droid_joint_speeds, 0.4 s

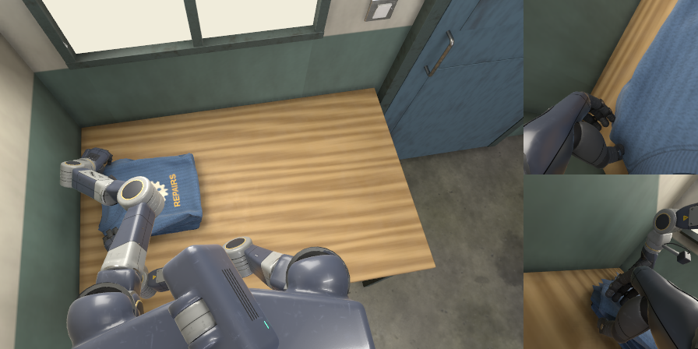R joints -55 42 -57 42 -38 -57 97, 358 342 48, 43 25 -87, 75 43 50, 35, tips 15 22 124, 21 71 125, 4 72 126, -13 71 122, -27 73 109. L joints -6 72 106 53 -45 -53 -99, 634 372 63, 5 19 -98, -92 39 3, 37, tips 15 -21 124, 21 -73 125, 4 -73 125, -12 -72 122, -27 -77 109. Torso joints 620. Base. Camera 4 -69 1314, 38 -8 -92, -17 -99 2

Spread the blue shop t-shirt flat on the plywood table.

[0.01, -0.01, 0.00, 0.01, 0.00, 0.00, 0.00, 0.76, 0.000, 0.010, 0.000, 0.000, -0.011, 0.000, 0.000, -0.014, -0.001, 0.000, -0.016, 0.000, 0.000, -0.015, 0.000, 0.00, -0.01, 0.03, 0.03, 0.12, -0.03, -0.13, 0.74, 0.000, -0.008, 0.000, 0.000, 0.013, 0.000, 0.000, 0.015, 0.000, 0.000, 0.019, 0.000, 0.000, 0.012, 0.000, 0.000, 0.000, 0.000, 0.000]
